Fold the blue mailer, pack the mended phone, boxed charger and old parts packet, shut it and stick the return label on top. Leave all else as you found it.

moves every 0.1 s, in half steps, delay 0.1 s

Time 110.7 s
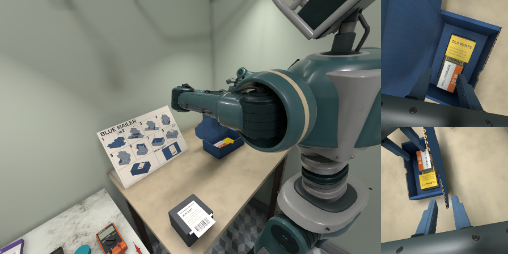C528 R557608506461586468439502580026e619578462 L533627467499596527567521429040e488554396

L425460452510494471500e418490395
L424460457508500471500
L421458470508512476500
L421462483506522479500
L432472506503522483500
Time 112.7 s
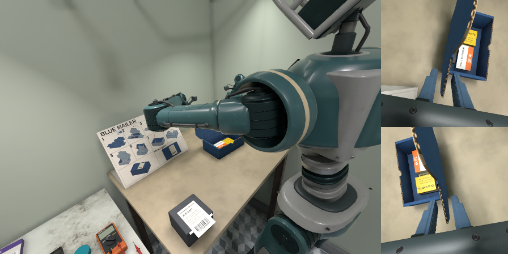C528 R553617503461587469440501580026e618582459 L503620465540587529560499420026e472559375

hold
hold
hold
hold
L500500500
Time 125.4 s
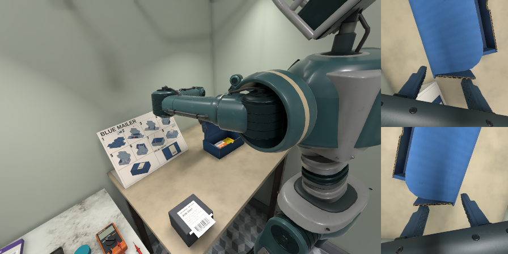C528 R551617498480598498408482536055e619589456 L509620464507598519514518403064e477551385

R479502479 L523502515e516494519
R487502486 L513502509
hold
hold
R498500501
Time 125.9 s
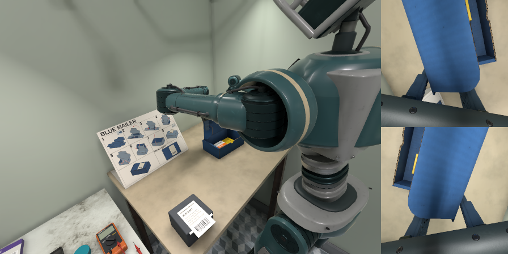C528 R548618495480598498408482536049e617589454 L513621466507598519514518403049e480551389

hold
hold
hold
R509510487509502509500 L508510489512500510495
R518520473519502517492 L517520476522502518490
R526522467524502522500 L524524466526502521496
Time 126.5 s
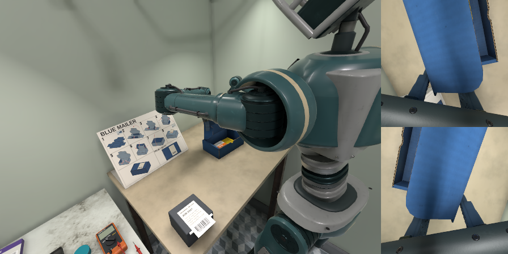C528 R549619493476597503409477536049e619592453 L514622465502597524513524404041e479550388

R525520468524500522491e573562458 L524522466525500519494
R527524469526500521500e573556453 L522524467525500519495
R528526471526500521495e576548450 L520528468523500520490
R527528473523500520492e575540448 L518530469523500520494
R523530478522500518500 L516532472522500518490
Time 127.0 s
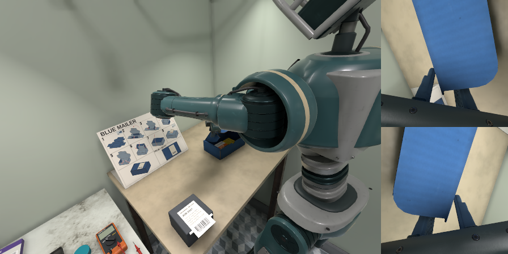C528 R556625485458587526417452527031e639607442 L520627456486587547505548413030e476552383

R514520487514500511500 L510522484514500511500
L504510494504500503505
hold
hold
R499502498500500500503 L501502502498500501500
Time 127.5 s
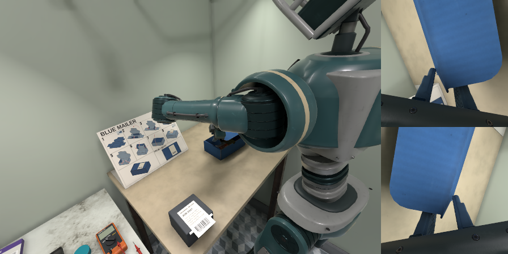C528 R559628483453581533420444523030e648612435 L522631453480581555502556417032e476557383

hold
hold
hold
L492476488492500493500
L484452477485498487540
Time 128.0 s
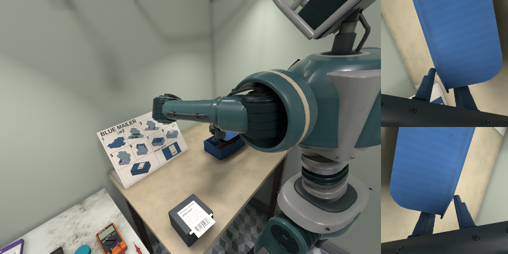C528 R559628482453581534420444523033e648612434 L522631453480582553502555416032e477557383

R499502498497500499497 L487448477481490485540
R499504498497498499508 L498460483479482484540
R500504500499498498510 L509474491477478485538e508474516
L518482496477474485500
R500500500500500500491 L519484498480472485500
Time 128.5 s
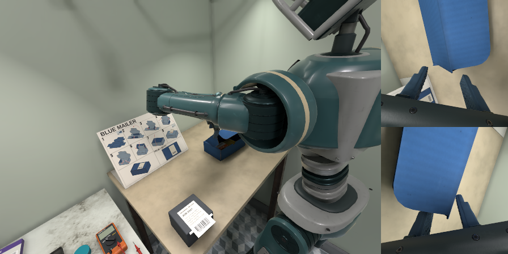C528 R559628482453582533420445523042e648612435 L521620448487593534521537409064e474548381

L518484496480472485500
L520486495478474486500
L521486497478474486500
L524486499480472485500
L529488504480474487500
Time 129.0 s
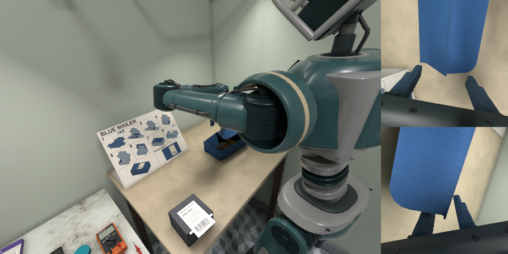C528 R559628482452582533420444522033e648612435 L527616447494599512548514414079e478547387

L545494520484478490500
L560502536487484491500
L559522538487492491500
L546538535487496491500
L526550521485500487500e536530523
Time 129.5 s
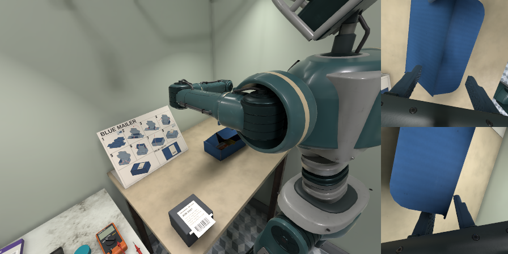C528 R559628482452581533420444522033e648612435 L538617453501600498561498421079e490550398

R503502501497504499504 L508550507484500486500
R504502503494514501500 L498532501490500489500
R506504504488526503500
R506500504486532507500 L500502500500500500500
R506500504486532507500
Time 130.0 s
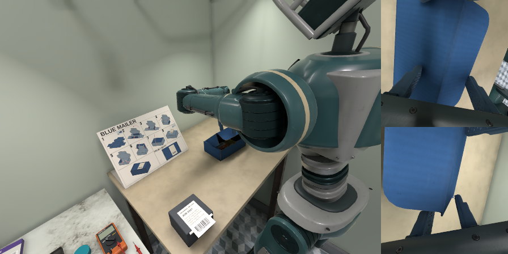C528 R560628483455583534425445536037e647612434 L542626456510599488561484422080e495557401

R506498504485532505500
R506500504485532505500
R507500505485532505500
R509500505485532505500
R508500503485532505500
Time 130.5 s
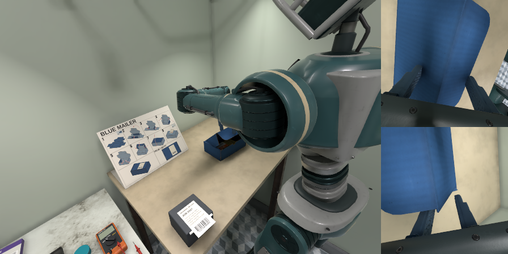C528 R562629484461585534443448564037e642615431 L542626456510599488561484422080e496557401

R508502503486534507500e476510483
R508506503486532507500
R508512503485530505500
R504522503490520503500
R501532502496510502500
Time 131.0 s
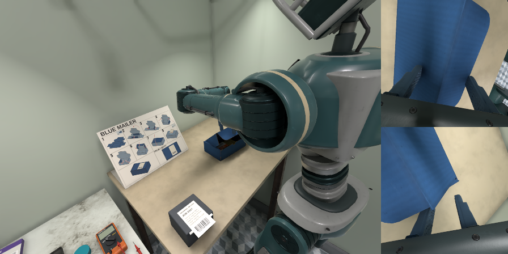C528 R564630485466588533468456584037e637617427 L542626456510599488561484422080e496557401

R500538500
R502536499 L500502500500500500491
R502524499 L498506501507500505500
L496510502515500513500
R500508500 L499510503519500515500
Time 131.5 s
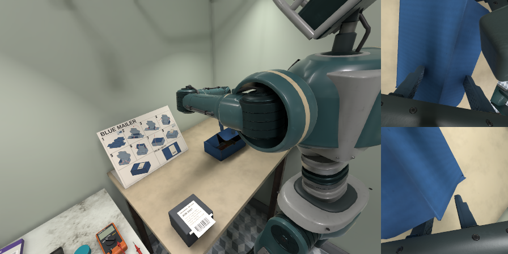C528 R564637485466588533471456585036e638618424 L541626456508599490561487422071e495556401

L495510504519500515491
L495510507522500518500
L495510507526500521490
L492508511526500521490
L492508511522500518490
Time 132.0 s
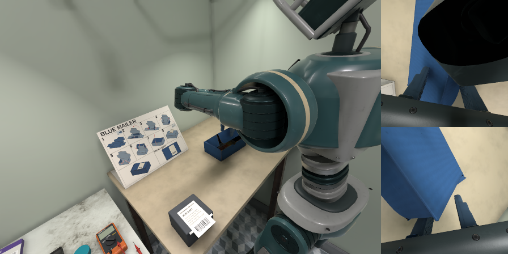C528 R564637485465588533471456585036e638618424 L540629458489599513561517422053e494554400

L492506511521500516490
L493508508521500516500
L497512504515500513500
L502516499511500508500e510502506
L503518496507500505500e510502506
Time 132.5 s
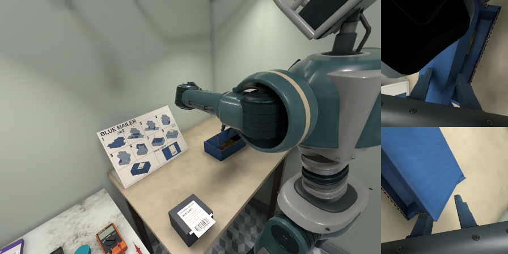C528 R564637485465588533471456585036e638618424 L539630459477593530557538427042e495553401

L504520494507500505500
L505526493505500506500
L505532491505500506500
L503522496
hold
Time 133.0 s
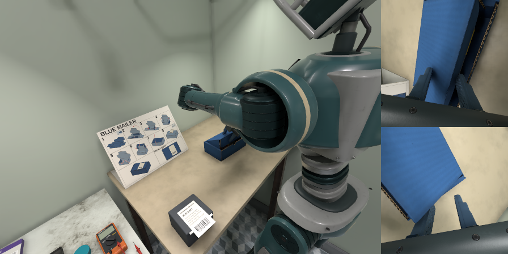C528 R564637485465588533471456585036e638618424 L541635457471588538554547431043e497555403

L496506502
hold
L498506501
L496508497
L497512493496498497500
L497512490494498496500
R503502501499500498464 L496512487491498495528
R514480506497498495500 L502512486488500493500
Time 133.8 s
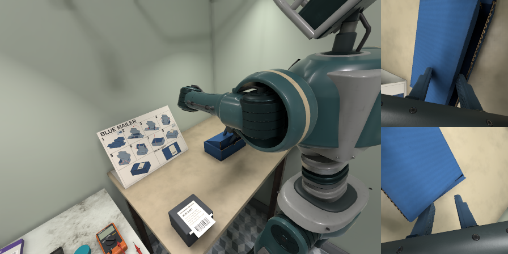C528 R564637485465588533471456585036e638618424 L541637456472589537555546430044e497556402

R529458515497496490500 L506510486486500489500
R528460517495494485500 L511508486482498486500
R524478517492492479500 L509510487481500485510
R520486515489490477500 L509518487479500484500
R520488515489490477500 L506524490476500483500
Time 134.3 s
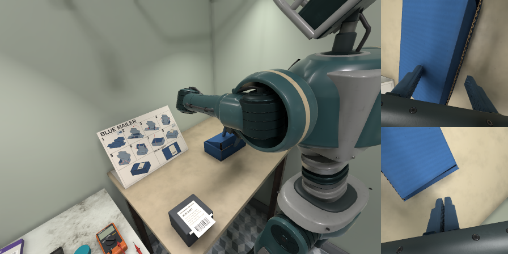C528 R570630488474592528463464585000e638614432 L543638452481595525559532425078e495557401

R512494510493494486500 L507526492475500481500
L505524493477500480500
L505516496
L503502496496500495500
L503470496e494478501
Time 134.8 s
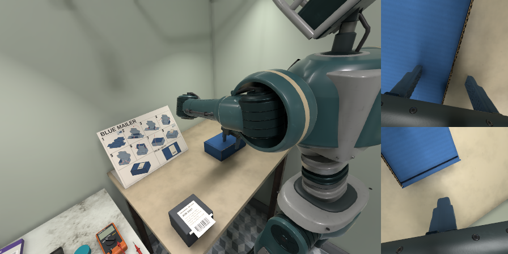C528 R572629490483596521455473585000e635611437 L544644450495600507561509422078e495562400

L500438500e489460501
L500422500e489452501
L500428500e490462498
L500456500498500501500e495478498
L500484500
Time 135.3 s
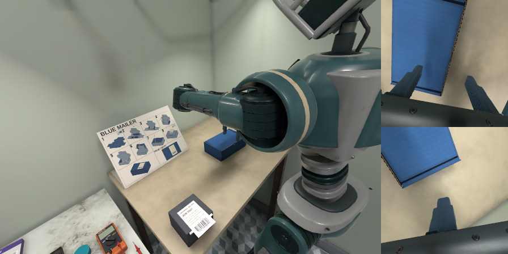C528 R572629490483596521455473585000e635611437 L545631450495600507561508422078e492553399

hold
hold
B499499501
B495498508
B487494522
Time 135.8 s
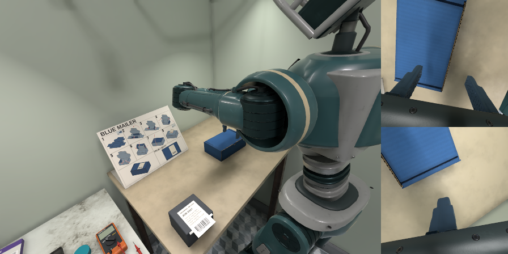C528 R572629489483596521455473585000e635611437 L545627450495600506562508422078e492552399

B478490538
B469486551
B463483561
R502498499 B460480567
B459479570
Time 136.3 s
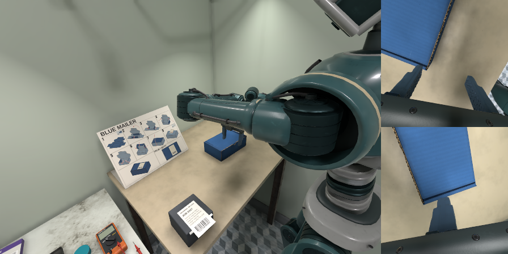C528 R563629474480596518441473576000e634611434 L542627430494600505575508434078e498552375

B460480569
B463482564
B468485555
B475488543
B483492529
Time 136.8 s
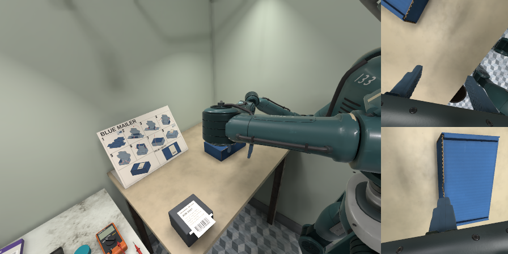C528 R555628452476596513425473560000e633611430 L545627404493600504588508453078e516552339

B492496514
hold
hold
hold
hold
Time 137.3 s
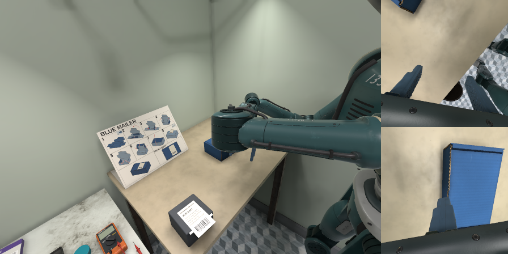C528 R553629449475596512422473557000e633611429 L546627401493600503590508456078e521552332

R510500520500506500500 L480498463508506512460
R517500540500512500500 L458498427519510524500
R520500546500514500500 L451496413523512529500
R520500546500516500500 L454494414522512527500
R521502548500516500500 L454494415520512528500
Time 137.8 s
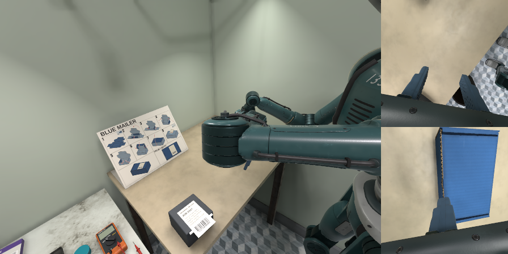C528 R557629456476596514428473563000e635610431 L538626386477596518583529452053e515550318

R521500548502514499500 L454494415520512528500e489492390
R521500548502514499500e506496508 L454494415520512528500e498494385
R518500547500516500500e507496510 L454492415520512528500
R520502546500514500500e508494512 L454492415520512528500
R521500548502514499500 L457492416520512528500e541522351
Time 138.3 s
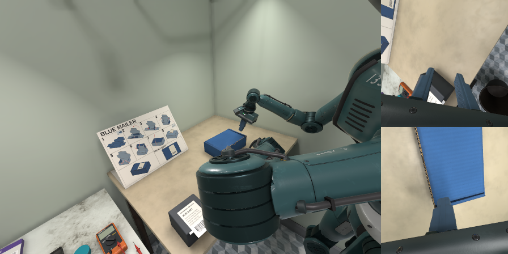C528 R563629469479596517437473573000e638609434 L525624363458581540566558452038e513548286

R520500546500516500500 L457492416522512527500e568532338
R520500546500516500500 L454490414523512529500e591524340
R520498546502514499500 L454488414521512530500
R521500548502514499500 L456486415521512530500
R518502542500514500500 L462488421520510528500
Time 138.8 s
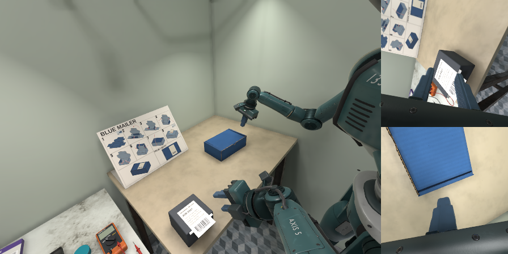C528 R568628482481596520448473581000e640606437 L514621340445559560543581460038e532553245

R517500539500512500500 L465490428517510525500
R512500530500508500500 L474494446513508518500
R508500516 L487498473
R502500504 L497498495502502504500
hold
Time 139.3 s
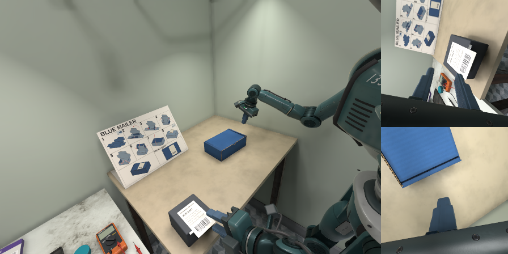C528 R572629489483596521454473585000e640605440 L507620326442542569528591468038e548548231

hold
hold
L498500501
L496500502
hold
hold
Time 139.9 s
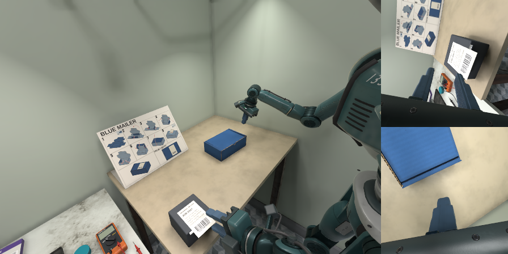C528 R572629489483596521454473585000e640605440 L507620326442542570527591468038e548548231

hold
L501532502
L501564506
L500578509
L498572510e456538542
L492552515e467534534
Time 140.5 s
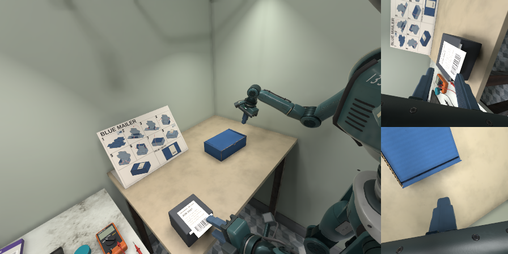C528 R572629489483596521454473585000e640605440 L507631327442542570527591468038e539553238

L484532521
L478518524
L483512519
L490506512
hold
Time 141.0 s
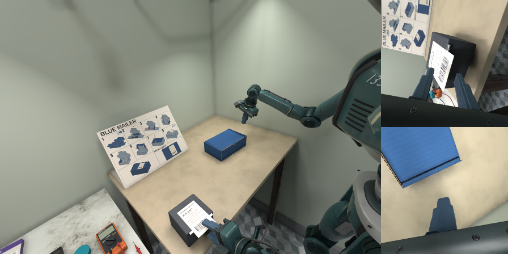C528 R572629489483596521454473585000e640605440 L503640332442542570527591468038e533559245

hold
hold
hold
L500500500500500500462
hold
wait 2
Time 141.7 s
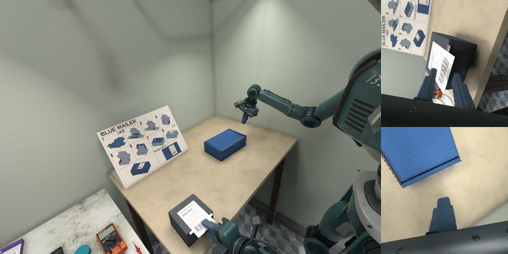C528 R572629489483596521454473585000e640605440 L503640333442542570527591468029e532560246

hold
hold
L500496500
L500482500
L502464499
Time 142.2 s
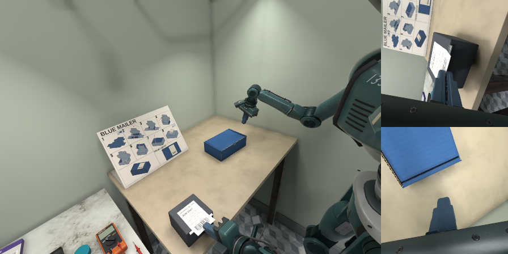C528 R572629489483596521454473585000e640605440 L503639333441541570526591468001e532559246

L505448496499500498500
L506440495
R500500500 L509424496
L516414501
L526430534
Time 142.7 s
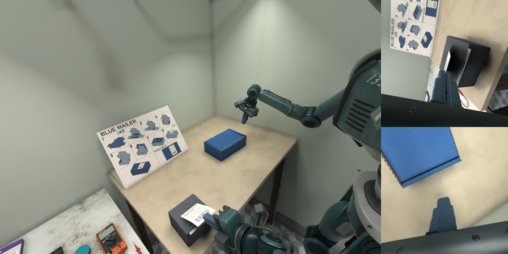C528 R572629489483596521454473585000e640605440 L504625332442542569527591468000e540552237

L533460573500502500500
L533486595
L530498599e418534589
L532502598e420532601
L532502598e431534609
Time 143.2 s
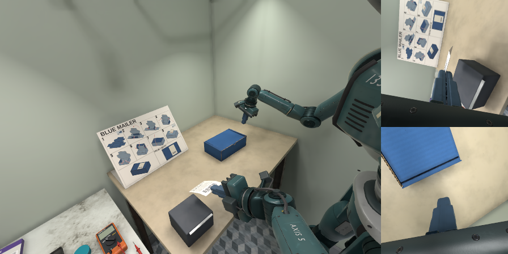C528 R572629489483596521454473585000e640605440 L512615351442542570527591467000e530556247

L532502598e444536614
L533500600e455534618
L532500598e466528617
L532500598500502500500
L532500598
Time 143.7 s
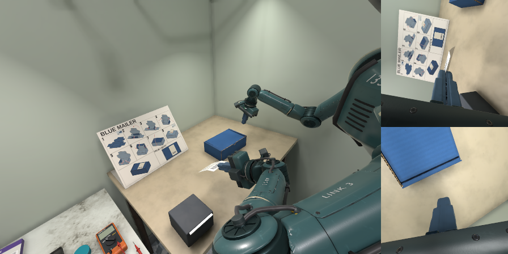C528 R572629489483596521454473585000e640605440 L520615375442542570527591468000e516565279

L533502600
L533502600e506520608
L532500598e513514605
L532500598e519510600
L532502598
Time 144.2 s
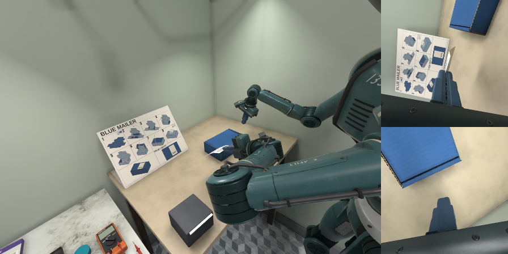C528 R572629489483596521454473585000e640605440 L529615404443542570527591467000e517571308

L532500598500502500500
L532500598
L531502596
L532502598e549502583
L532502598e555496580
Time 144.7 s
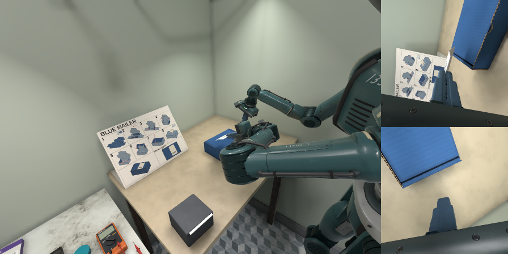C528 R572629489483596521454473585000e640605440 L538616431443542571526591467000e527575333

L532500598500502500500
L532502598
L529508592
L516526570
L504540540
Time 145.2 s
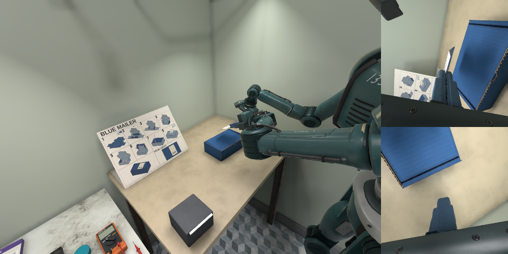C528 R572629489483596521454473585000e640605440 L547617458443542571526591467000e546575354

L497530517
hold
L497504499
hold
R497500499500500500540 L499504498
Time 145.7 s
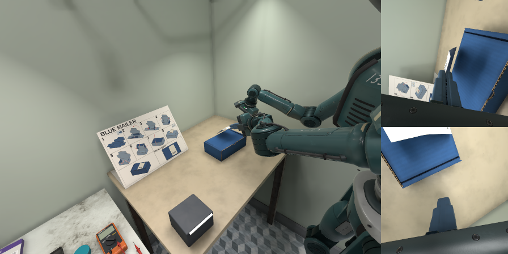C528 R572629489483596521454473585000e640605440 L548622463443542571526591467000e553577357

R488498497498498496540 L499516498
R475498494494494492540 L501530497
R470498492491490491539 L504532494
R468496493491490491500 L506532490
R470496492491490491500 L508530489e504510498
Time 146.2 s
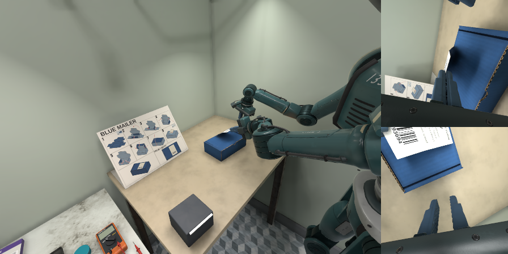C528 R567628488486598517450479584025e635602441 L548627463443542571526591467000e554580357

R470496492491490491500 L510530488
R470496492491492491500 L508530489
R468494493491492491500 L508530489
R470496492491490491500 L507526492
R472496493492492493500 L505524493
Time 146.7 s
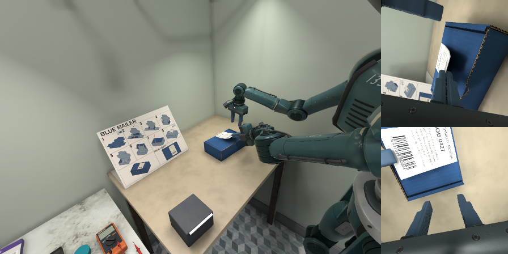C528 R559627486494600507441491580046e623594443 L550635460443542571526591467000e556584356

R483498497496494495500 L503514496
R493498499499498498500
R500500500
hold
hold
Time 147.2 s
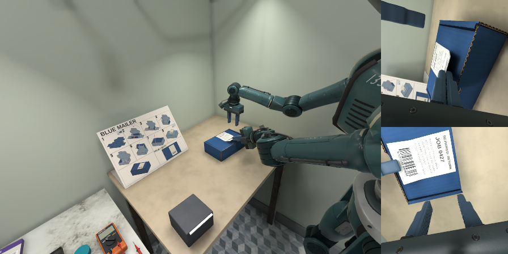C528 R555627485498600503438496578046e617590443 L551639459443542571526591467000e557585355

hold
L502500499
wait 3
R474512479
R449522458
R437526448
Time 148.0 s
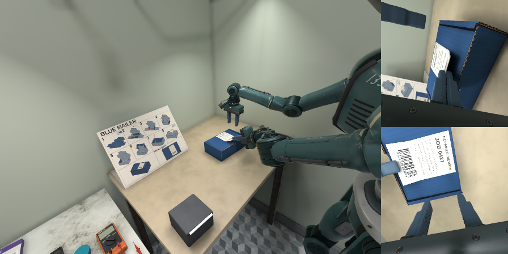C528 R553628484497600503438496578046e616590442 L551639459443542571526591467000e557586355

R442526453
R456532464
R473538477
R488542490
R498538496 L499500498500500500514
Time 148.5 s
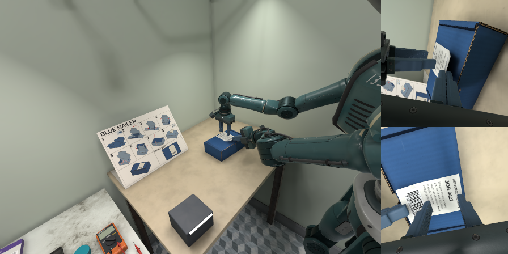C528 R540636473498600503438496578046e607588436 L551639459444542571526591467000e557586355

R500524500 L499496498
L503494496
L511494486
L517494476
L522494472
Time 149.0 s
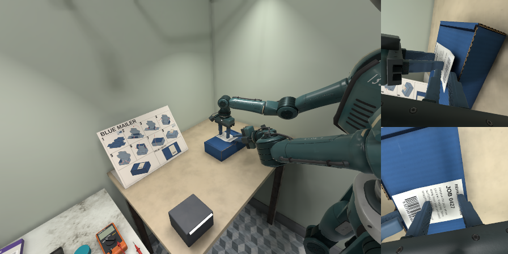C528 R539640473498600502438497578047e606588435 L552638458444542571526591467014e556585355

L521494474
L513498485
hold
hold
hold
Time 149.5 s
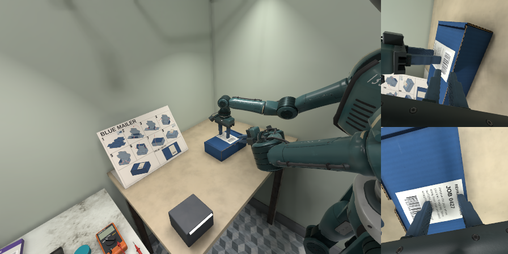C528 R539640473498600502438497578047e606588435 L557636452443542571526591467014e552586352

hold
hold
L497504504
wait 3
R500498500 L469488473496500495500e456482479
R501484497 L441474442492500493500e417472453
